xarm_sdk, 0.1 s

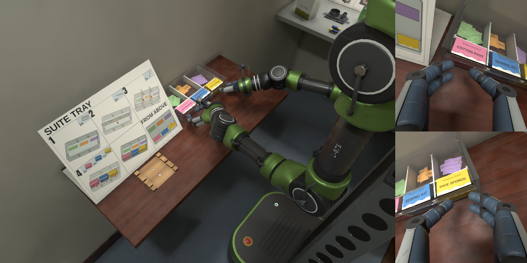R 555 -96 47, 77 1 -64, -17 -96 -22, 26, tips 0 -22 145, 12 21 146, -12 21 146. L 554 102 46, 76 0 -64, 17 -96 21, 26, tips 0 22 146, 12 -21 147, -12 -21 147. Base. Camera 56 664 895, 40 -47 -79, -74 -67 2
right.set_servo_cartesian([555.1, -95.7, 46.7, -161.3, -47.5, -24.2])
right.set_gripper_position(174)
right.move_thumb(0.0, -22.0, 145.2)
right.move_index(11.5, 20.9, 146.3)
right.move_middle(-11.5, 21.1, 146.5)
left.set_servo_cartesian([554.0, 101.5, 46.4, 161.9, -47.3, 23.8])
left.set_gripper_position(173)
left.move_thumb(0.0, 22.0, 145.5)
left.move_index(11.5, -20.8, 146.7)
left.move_middle(-11.5, -20.8, 146.7)
base.move(0.0, 0.0, 0.0)

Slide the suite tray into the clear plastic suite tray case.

right.set_servo_cartesian([555.8, -95.1, 46.3, -161.3, -47.5, -24.3])
right.set_gripper_position(188)
right.move_thumb(0.0, -23.5, 145.4)
right.move_index(11.5, 21.5, 146.3)
right.move_middle(-11.5, 21.6, 146.4)
left.set_servo_cartesian([555.3, 101.6, 46.1, 161.9, -47.3, 23.9])
left.set_gripper_position(180)
left.move_thumb(0.0, 23.1, 145.9)
left.move_index(11.5, -21.6, 146.7)
left.move_middle(-11.5, -21.6, 146.6)
